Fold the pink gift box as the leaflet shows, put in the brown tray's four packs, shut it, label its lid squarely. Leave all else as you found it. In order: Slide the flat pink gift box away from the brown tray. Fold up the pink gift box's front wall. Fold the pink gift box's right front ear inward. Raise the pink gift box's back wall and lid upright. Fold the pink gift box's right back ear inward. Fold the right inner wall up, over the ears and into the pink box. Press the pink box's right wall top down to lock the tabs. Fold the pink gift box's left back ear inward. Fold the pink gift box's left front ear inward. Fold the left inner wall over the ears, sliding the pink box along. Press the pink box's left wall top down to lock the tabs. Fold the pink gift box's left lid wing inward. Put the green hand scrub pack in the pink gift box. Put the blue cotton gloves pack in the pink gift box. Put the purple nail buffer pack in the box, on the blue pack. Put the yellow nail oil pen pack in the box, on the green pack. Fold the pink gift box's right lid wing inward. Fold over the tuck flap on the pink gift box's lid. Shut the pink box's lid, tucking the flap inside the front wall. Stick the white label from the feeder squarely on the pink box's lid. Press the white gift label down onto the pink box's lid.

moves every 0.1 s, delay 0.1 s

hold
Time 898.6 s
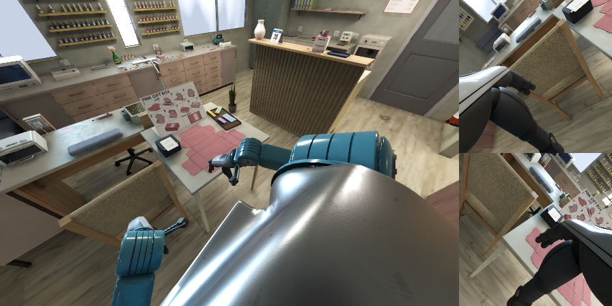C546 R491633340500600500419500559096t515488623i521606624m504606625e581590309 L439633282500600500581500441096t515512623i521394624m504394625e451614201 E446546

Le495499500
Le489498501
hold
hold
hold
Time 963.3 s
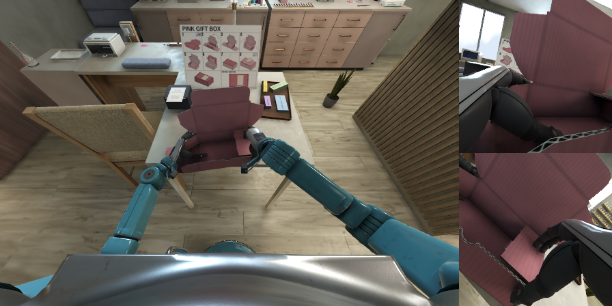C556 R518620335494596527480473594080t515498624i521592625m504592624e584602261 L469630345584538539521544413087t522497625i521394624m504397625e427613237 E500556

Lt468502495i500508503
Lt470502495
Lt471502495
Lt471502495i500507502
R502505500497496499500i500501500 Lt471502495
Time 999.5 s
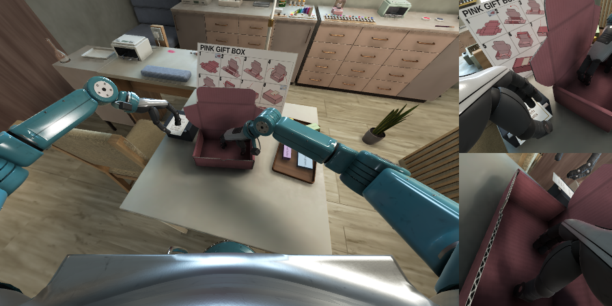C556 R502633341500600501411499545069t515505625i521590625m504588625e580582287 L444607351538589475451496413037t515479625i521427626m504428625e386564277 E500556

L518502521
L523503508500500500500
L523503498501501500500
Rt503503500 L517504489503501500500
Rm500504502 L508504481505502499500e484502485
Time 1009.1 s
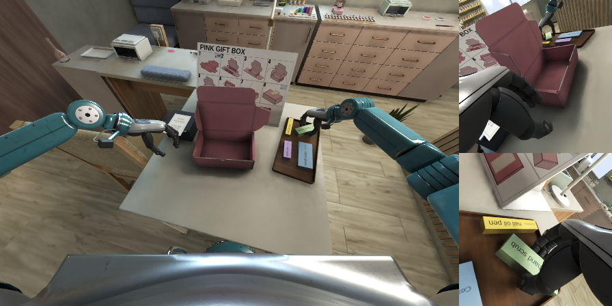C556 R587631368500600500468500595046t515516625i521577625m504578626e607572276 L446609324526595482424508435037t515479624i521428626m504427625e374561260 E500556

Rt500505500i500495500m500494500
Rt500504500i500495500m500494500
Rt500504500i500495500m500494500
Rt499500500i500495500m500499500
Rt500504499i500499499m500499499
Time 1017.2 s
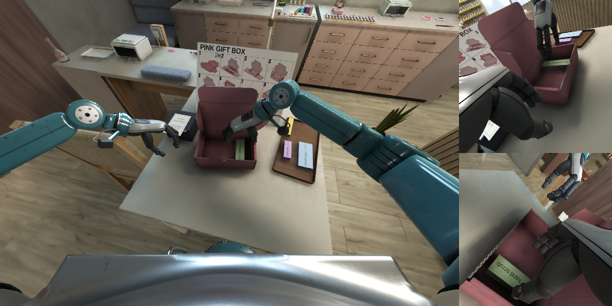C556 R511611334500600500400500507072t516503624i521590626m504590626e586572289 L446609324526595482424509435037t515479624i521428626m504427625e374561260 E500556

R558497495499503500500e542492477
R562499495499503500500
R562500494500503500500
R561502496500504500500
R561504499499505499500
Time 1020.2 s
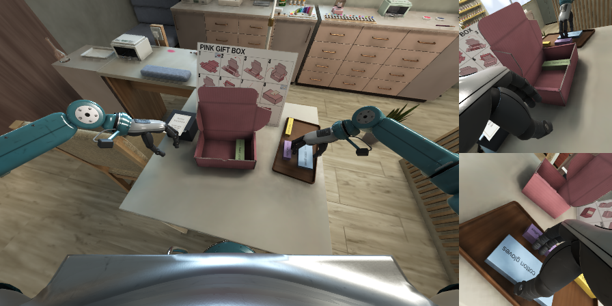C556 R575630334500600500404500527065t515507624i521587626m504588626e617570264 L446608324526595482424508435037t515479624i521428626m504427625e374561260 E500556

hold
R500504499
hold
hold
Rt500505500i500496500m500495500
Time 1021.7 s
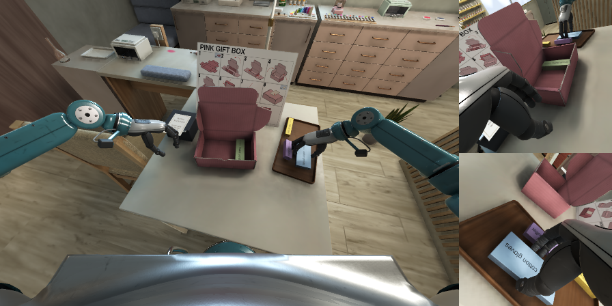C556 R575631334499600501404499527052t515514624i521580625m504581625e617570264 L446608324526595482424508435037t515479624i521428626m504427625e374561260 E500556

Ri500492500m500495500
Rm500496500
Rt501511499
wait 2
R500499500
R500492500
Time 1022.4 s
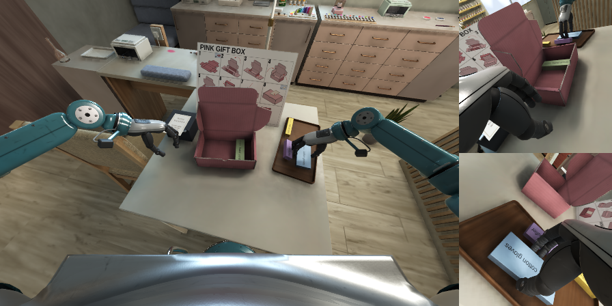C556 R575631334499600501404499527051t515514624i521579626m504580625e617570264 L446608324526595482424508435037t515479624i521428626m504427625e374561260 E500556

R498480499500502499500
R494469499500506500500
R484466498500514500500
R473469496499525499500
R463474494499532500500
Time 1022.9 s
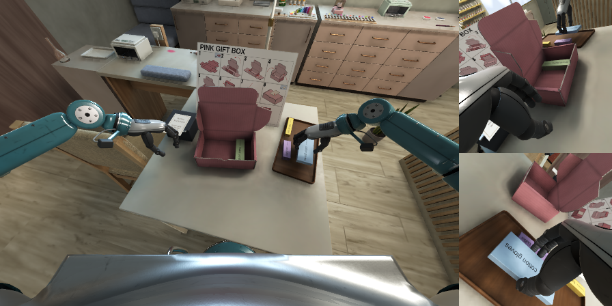C556 R572620334500600500407500536051t515514624i521580626m504580625e620566262 L446608324526595482424508435037t515479624i521428626m504427625e374561260 E500556

R457477494500535501500
R453482496500533501500
R450486500500530501500
R446491503501527501500
R443495505501523501500
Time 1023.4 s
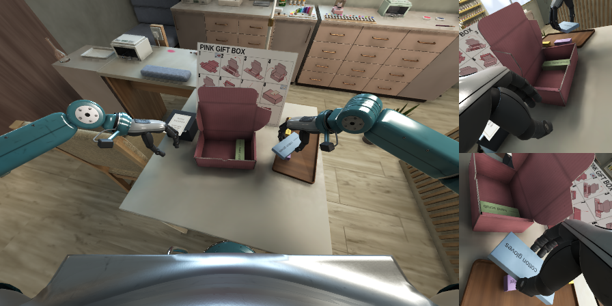C556 R550609332501600499441501580051t515514624i521580626m504580625e618567265 L446608324526595482424508435037t515479624i521428626m504427625e374561260 E500556

R441498506501521500500
R439500507500519500500
R438500507500518500500e437514534
R439500506500518500500e434509530
R439500506501518500500e431505524
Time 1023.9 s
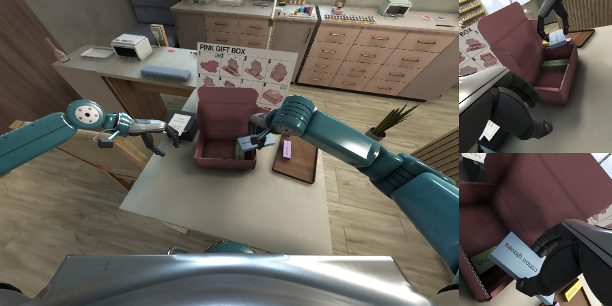C556 R519608335500600499474501597051t515514624i521580626m504580625e591579283 L446609324526595482424508435037t515479624i521428626m504427625e374561260 E500556

R438500507501518500500
R445500506501516500500
R457500504500513500500
R473500502500508501500
R488500500
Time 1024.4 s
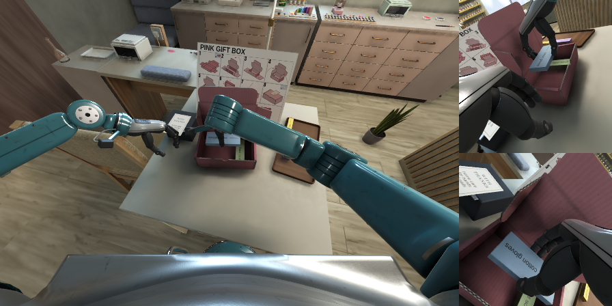C556 R490608338501600500504500600051t515514624i521580626m504580625e557579291 L446609324526595482424508435037t515479624i521428626m504427625e374561260 E500556

hold
hold
hold
hold
hold
R499507501
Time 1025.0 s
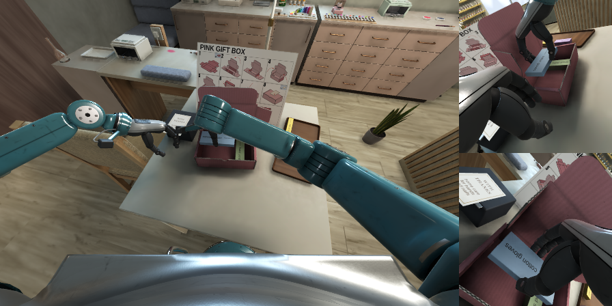C556 R487608338500600500507500600051t515514624i521580626m504580625e554579291 L446609324526595482424508435037t515479624i521428626m504427625e374561260 E500556

R499514502
R499523502500499500500
R500528502
R500531502e502508494
R500531501e502508494
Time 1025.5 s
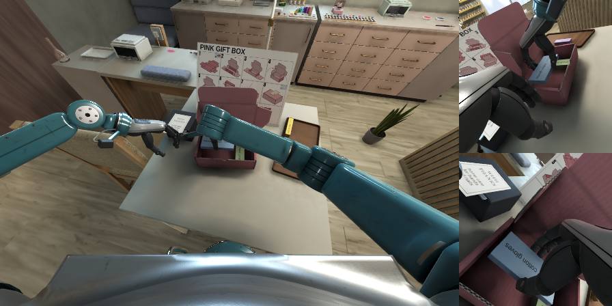C556 R487617339500600500506500600051t515514624i521580626m504580625e554582289 L446609324526595482424508435037t515479624i521428626m504427625e374561260 E500556

R500528501e501508494
R500524500
R500515501
R499509500
R500504500
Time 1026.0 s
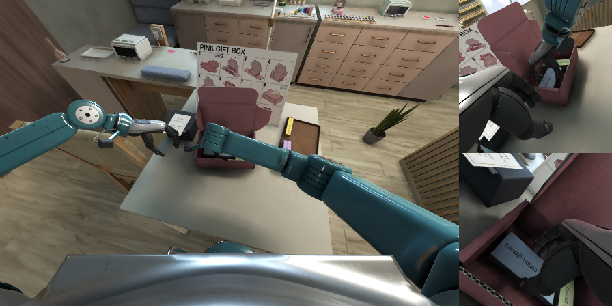C556 R487630339500600500506500600051t515514624i521580626m504580625e554586286 L446609324526595482424508435037t515479624i521428626m504427625e374561260 E500556

hold
R500500500
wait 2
Rt501506500i499497500m500498500
Rt501500500i500499500m500499500
Rt500499500i500501500m500501500
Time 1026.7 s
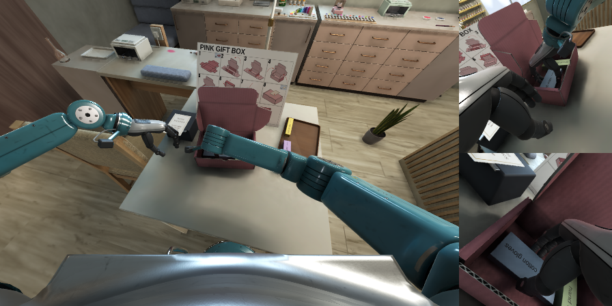C556 R487631339500600500506500600052t515513625i521580626m504580626e554586286 L446609324526595482424508435037t515479624i521428626m504427625e374561260 E500556

Rt500499500i500502500m500502500
Rt500498500i500502500m500503500
Rt500498500i500503500m500503500
Rt500494500i500506500m500506500
hold
Rt500497500
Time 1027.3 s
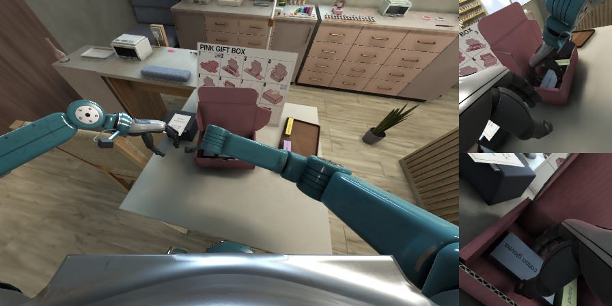C556 R487631339500600500506500600063t516508625i521586626m504586626e554586286 L446609324526595482424508435037t515479624i521428626m504427625e374561260 E500556

hold
R500499500
R500497500
R501488499
R502475496
R504465494
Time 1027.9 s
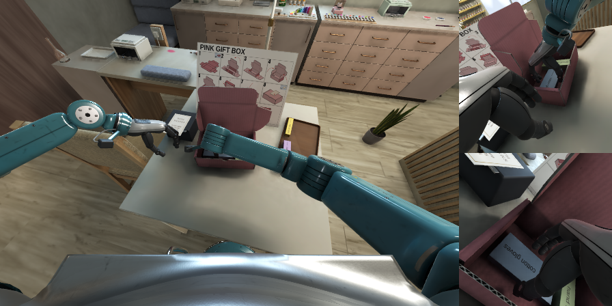C556 R487629339500600500506500600067t516506625i521588626m504588626e554586287 L446609324526595482424508435037t515479624i521428626m504427625e374561260 E500556

R507460494500499500500
R516464494500496500500e518489509
R529474494500493500500e535492505
R544485494501489500500
R556493495501485501500
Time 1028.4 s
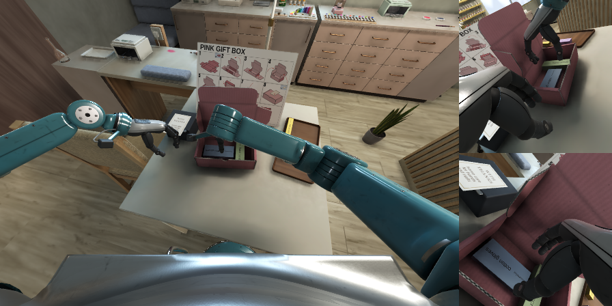C556 R494612336499600501500499600067t516506625i521588626m504588626e563581290 L446609324526595482424509435037t515479624i521428626m504427625e374561260 E500556

R563497495501483501500
R565498495501482501500
R564499495501482501500e572482467
R564500495501483501500e568475463
R562500496501482501500
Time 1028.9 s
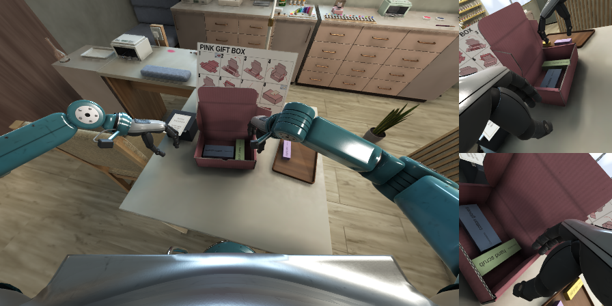C556 R525609333497600503470496595067t516506625i521588626m504588626e599578278 L446609324526595482425509435037t515479624i521428626m504427625e374561260 E500556

R557502498501479501500
R548503501502475501500
R538504505502472502500
R528506510502469502500
R520508513503466502500
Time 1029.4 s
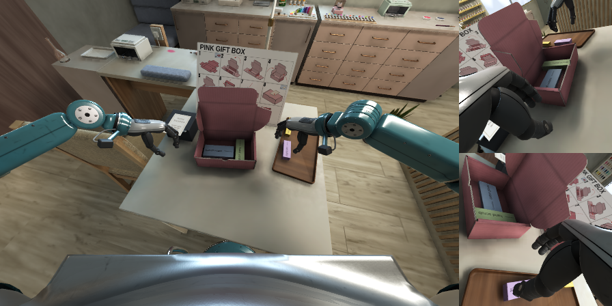C556 R552610333493600504435493576067t516506625i521588626m504588626e621564261 L446608324526595482425509435037t515479624i521428626m504427625e374561260 E500556

R513511513503464502500
R509512513503466502500
R505514510503473502500
R502516505502485501500
R501514501
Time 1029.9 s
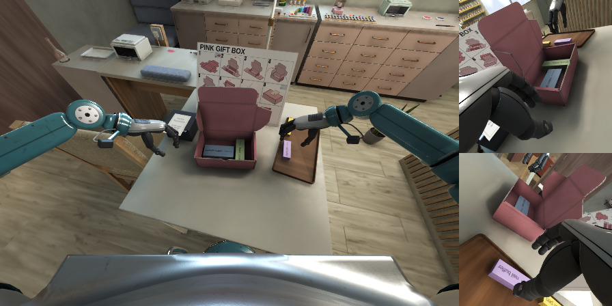C556 R559616339487599504405487529067t516506625i521588626m504588626e616567268 L446608324526595482424508435037t515479624i521428626m504427625e374561260 E500556

R500507500500499500500
R500502500
hold
hold
R500502500t500505500i500498500m500495500
R500504500t500510500i500492500m500489500
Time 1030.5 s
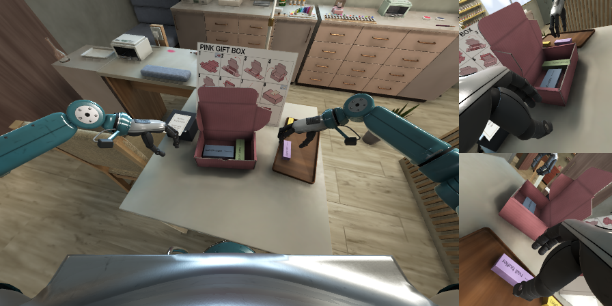C556 R559619339486599503404486524067t516506625i521588626m504588626e614569269 L446608324526595482424508435037t515479624i521428626m504427625e374561260 E500556

R500506500t500511500i500490500m500488500
R500507500t500509500i500490500m500495500
R500509501t499503500i500495500m500496500
R500510501t499498500m500499500
R500510500t500503499i500496499m500496499
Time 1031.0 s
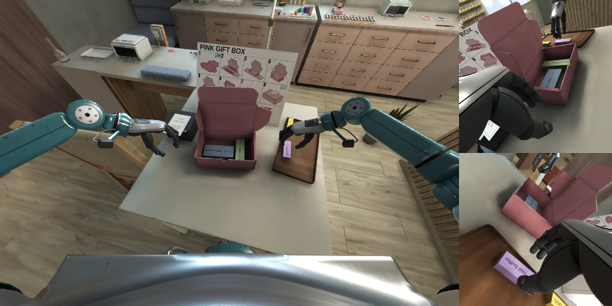C556 R559622339486599503404486524044t516518625i521577626m504577626e613570269 L446608324526595482424508435037t515479624i521428626m504427625e374561260 E500556

R500511500t500502500i500498500m500499500
R500513500t500503500i500497500m500499500
R500513500t500501500i500501500m500501500
R500511500
R500508500
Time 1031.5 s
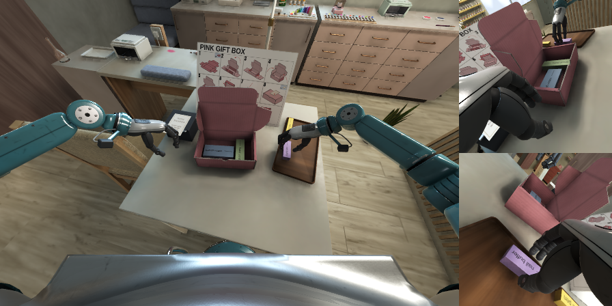C556 R559629340486599503404486524039t515520625i521573626m504574625e612573269 L446608324526595482424508435037t515479624i521428626m504427625e374561260 E500556

R500504500t500499500
hold
hold
R500500500t500503500i500497500m500497500
Rt500505500i500494500m500495500
hold
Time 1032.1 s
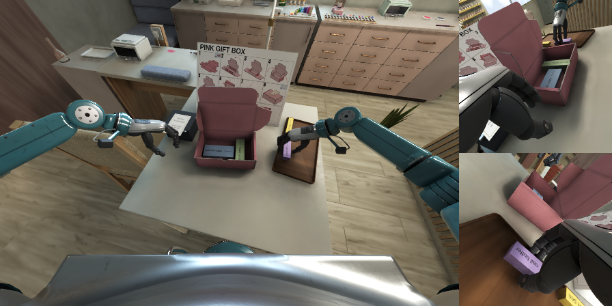C556 R559631340486599503404486524037t515521624i521573626m504573625e611574269 L446608324526595482424508435037t515479624i521428626m504427625e374561260 E500556

Rt500504500i500494500m500495500
Rt500504500i500494500m500495500
Rt500504500i500494500m500495500
Rt500501500i500498500m501500500
Rt500505499i500497499m500500499
Rt501510498i500494498m500498499
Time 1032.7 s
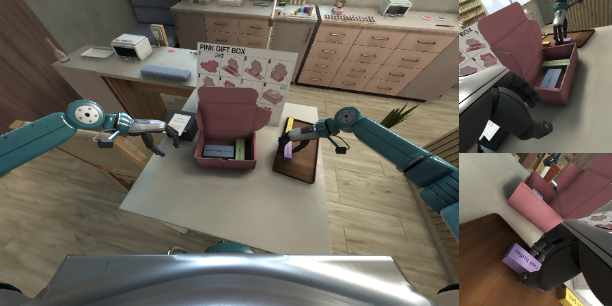C556 R559631340486599503404486524028t515524625i521566626m504567626e611574269 L446608324526595482424508435037t515479624i521428626m504427625e374561260 E500556

Rt501511497i500493498m500497499
hold
Rt501511497i499492498m500496499
hold
hold
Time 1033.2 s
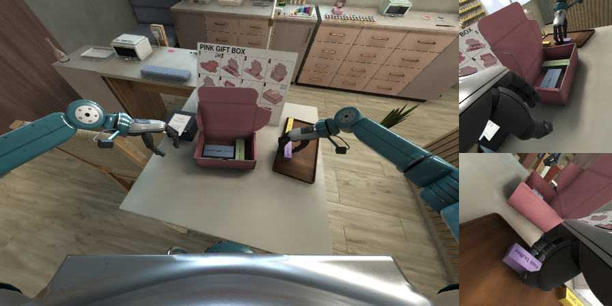C556 R559631340487599503404486524026t515526624i522566626m504567625e611574269 L446608324526595482424508435037t515479624i521428626m504427625e374561260 E500556

hold
hold
R500499500
R500493500
R500485500
R499475499500503500500
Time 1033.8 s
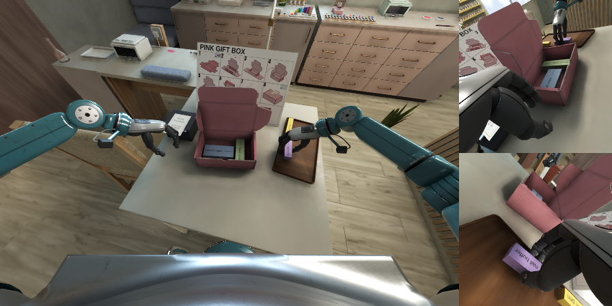C556 R559629340486599503404486524026t516526624i521566626m504567625e611573269 L446608324526595482424508435037t515479624i521428626m504427625e374561260 E500556

R498468496500508500500
R496468491500519499500e522480483
R493472487500528499500e525477477
R488477485500532501500e521482477
R483480486500532502500e511495483
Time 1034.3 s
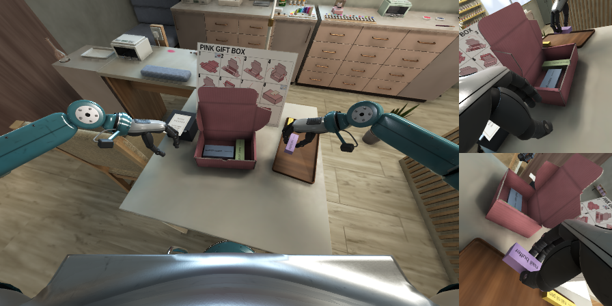C556 R557615336490599508415487552026t516526624i521566626m504567625e620565263 L446609324526595482424508435037t515479624i521428626m504427625e374561260 E500556

R475484489500530501500e500508494
R468487493500529501500
R458491499500527501500
R450495503500524501500
R444498506500522500500
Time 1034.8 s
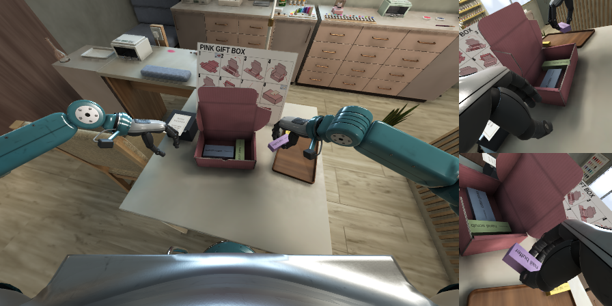C556 R541608332493599512451486586026t516526624i521566626m504567625e618570263 L446609324526595482424508435037t515479624i521428626m504427625e374561260 E500556

R441499507501520500500
R439499508501520500500
R439500507500519500500e426517532
R439501506500519500500e426506530
R440500506501519499500e426498524
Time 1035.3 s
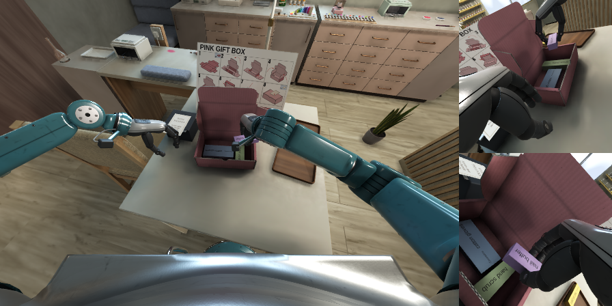C556 R510607336497599513485487598026t516526624i521566626m504567625e585585281 L446609324526595482424508435037t515479624i521428626m504427625e374561260 E500556

R448500505501516500500e435496515
R461499504501511500500
R479501502500506500500
R492500501
hold
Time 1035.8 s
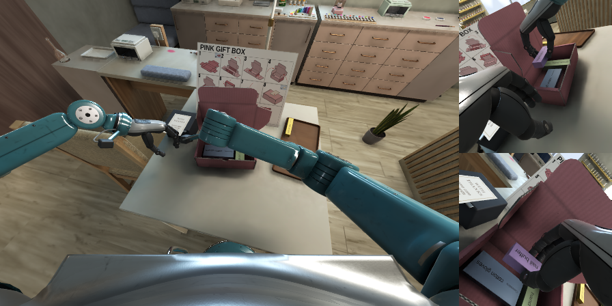C556 R490608338501599514507486599026t516526624i521566626m504567625e557584288 L446609324526595482424508435037t515479624i521428626m504427625e374561260 E500556

hold
R500500500t500511498
R500502500500500500500
R499508501500501500500
R499515502
R499522503
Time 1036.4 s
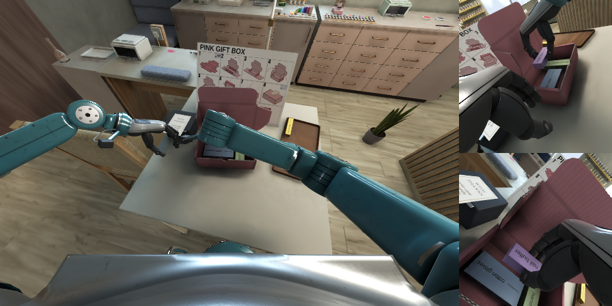C556 R490609338501599514507486599026t515525624i521565626m504567625e556584288 L446609324526595482424508435037t515479624i521428626m504427625e374561260 E500556

R499526503
R500529502
R500527501
R500523501
R500518501e501503497
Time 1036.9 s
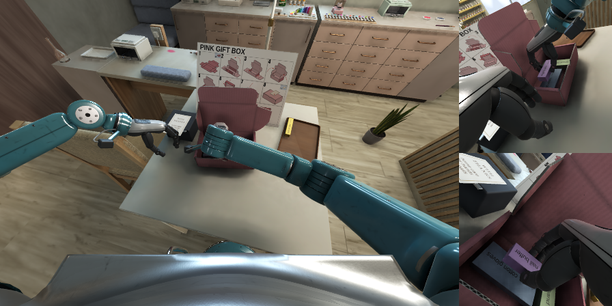C556 R490622339501599514507486599026t515525624i521565626m504567625e556589284 L446609324526595482424508435037t515479624i521428626m504427625e374561260 E500556

R500512500
R500506500
R500503500
hold
hold
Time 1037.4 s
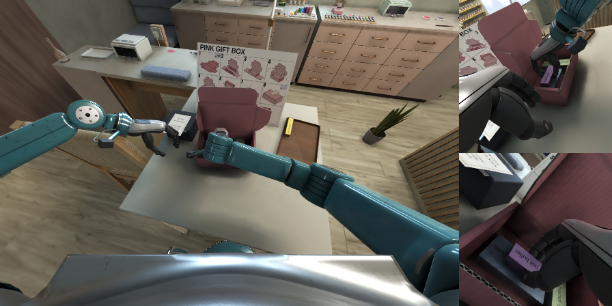C556 R490628340501599514507486599026t515525624i521565626m504567625e556590283 L446609324526595482424508435037t515479624i521428626m504427625e374561260 E500556

Rt501510498i500493498m500497499
Rt500504499i500497499m500499499
Rt500499500i500501500m500501500
Rt500499500
Rt500499500i500502500m500502500
Rt500498500i500502500m500503500
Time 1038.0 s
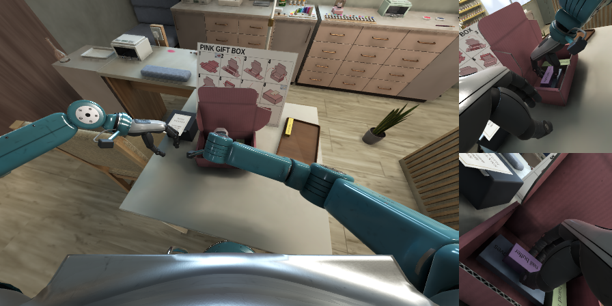C556 R490628340501599514507486599029t515524625i521567626m504568625e556590283 L446609324526595482424508435037t515479624i521428626m504427625e374561260 E500556

Rt500496500i500505500m500505500
Rt500493500i500508500m500507500
Rt500495500
hold
hold
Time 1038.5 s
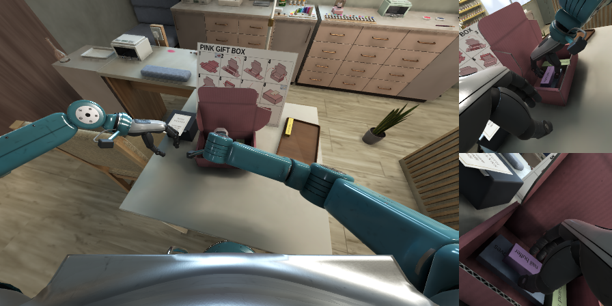C556 R490628340501599514507486599042t515518625i521575626m504575625e556590283 L446609324526595482424508435037t515479624i521428626m504427625e374561260 E500556

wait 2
R500498500
R500495499
R501484497
R503471495
R508464493500499500500
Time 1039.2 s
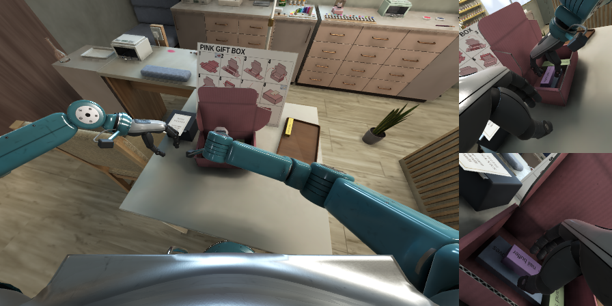C556 R490625339501599514507486599044t515517625i521576626m504576625e557589284 L446609324526595482424508435037t515479624i521428626m504427625e374561260 E500556

R516465492500497499500e517491508
R531475493500492498500e536492505
R547486494500488498500e555495497
R559495494500485498500e569495487
R564499494500484498500e575490479
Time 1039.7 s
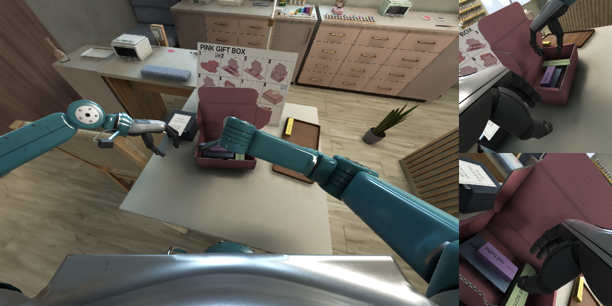C556 R502610335501599515497485599044t515517625i521576626m504576625e571586285 L446609324526595482425509435037t515479624i521428626m504427625e374561260 E500556

R565500494499483498500e575483472
R565500494499483498500e572476466
R565500496500483498500e566469462
R563501499500483497500e558464461
R558502509500482497500
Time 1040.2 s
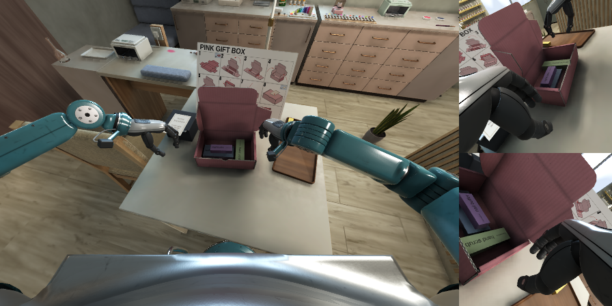C556 R535610332500599515466486593044t515517625i521576626m504576625e609576270 L446608324526595482425509435037t515479624i521428626m504427625e374561260 E500556

R551504520499481497500
R543506534500480497500
R537507546500478497500
R530508552500477497500
R523507554500476497500
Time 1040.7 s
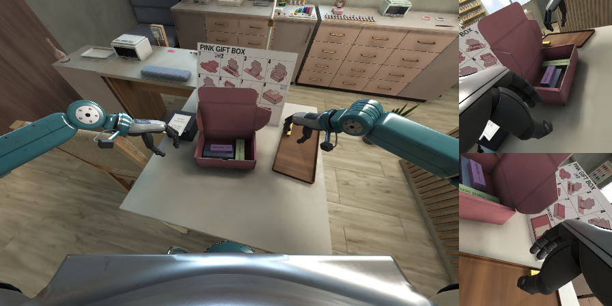C556 R561612345501599515436489576044t515517625i521576626m504576625e621563264 L446609324526595482425508435037t515479624i521428626m504427625e374561260 E500556

R516507548501476497500
R509506538501479498500
R506507531501482497500
R505508527501483497500
R503511518501488498500
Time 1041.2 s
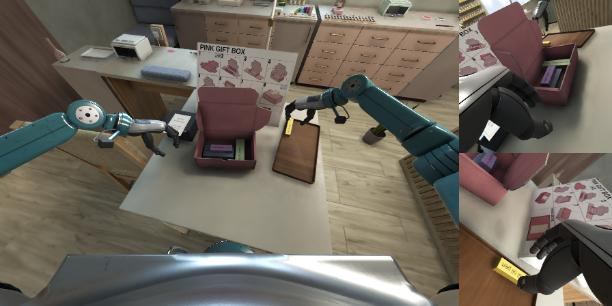C556 R568616368498599515411492545044t515517625i521576626m504576625e604564283 L446609324526595482424508435037t515479624i521428626m504427625e374561260 E500556

R501514507
R502511501
hold
hold
R500501500
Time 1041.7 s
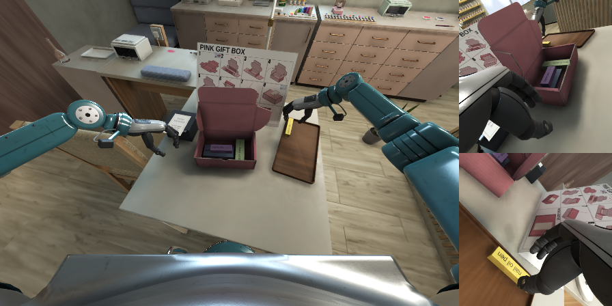C556 R569620373498599516407493536044t515517625i521576626m504576625e594564290 L446609324526595482424508435037t515479624i521428626m504427625e374561260 E500556

hold
hold
R501506500t500504500i500497500m501498500
R501512500t500506500i500494500m501495500
R501518500
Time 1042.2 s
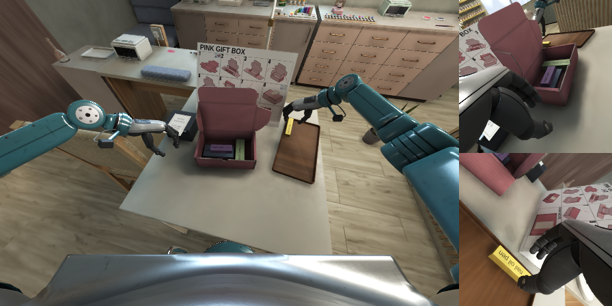C556 R569622373499599516407493536041t515519625i521574626m504575625e594564290 L446609324526595482424508435037t515479624i521428626m504427625e374561260 E500556

R501520500t500502499i500498499m499500500
R501516499t501505499i500496499m500499500
R502509499t500501500i500499500m500498500
R505504498t500501500i500499500m500499500
R507502497t500505499i500497499m500498499
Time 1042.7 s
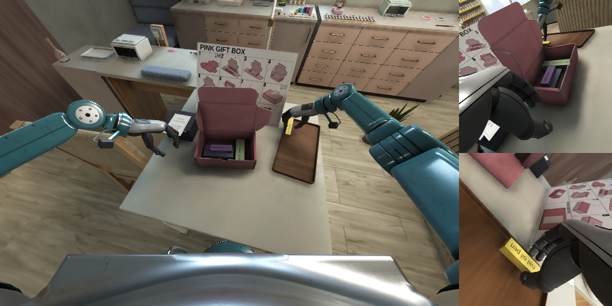C556 R570629372498599516407493536031t515525624i521569625m504571625e590567291 L446609324526595482424508435037t515479624i521428626m504427625e374561260 E500556

R507502498t500499500i500501500m500499500
R504503499i500503501
R502504500i500503501m500500501
R500506499
hold
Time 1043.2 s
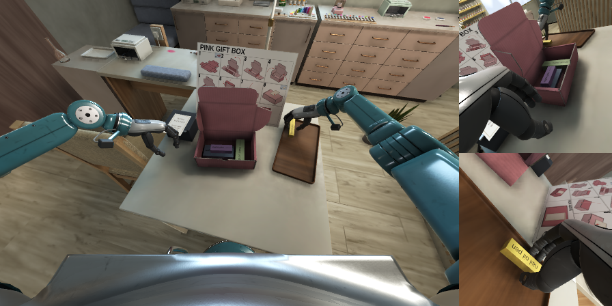C556 R572631371498599516407493536032t515524624i521571626m504570625e590567290 L446609324526595482424508435037t515479624i521428626m504427625e374561260 E500556

hold
hold
Rt500502501i500497500m500497500
Rt500504501i500494500m500495500
Rt500505500m500495500
Rt500506500i500494500m500494500
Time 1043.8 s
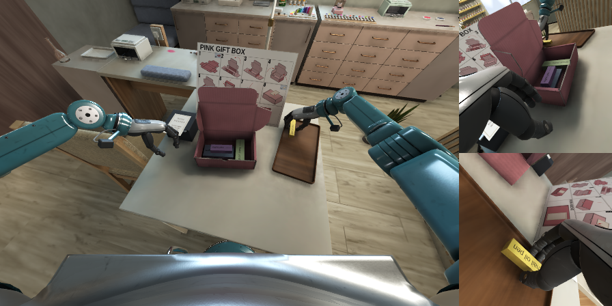C556 R572632371499599516407493536026t515526625i521567626m504567626e590568290 L446609324526595482424508435037t515479624i521428626m504427625e374561260 E500556

Rt500506500i500494500m500494500
Rt500500499i500494500m500499500
Rt500503499i500498499m500498499
Rt501508498i500497499
Rt501513497i500495498m500497498
